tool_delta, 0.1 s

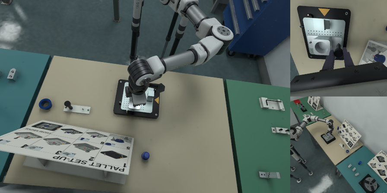R 34 659 283, 0 100 1, 20 1 -98, 25. Base. Camera 777, 10 90 42, 99 -11 0

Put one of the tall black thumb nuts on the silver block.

R501500506500500500476 B500500500
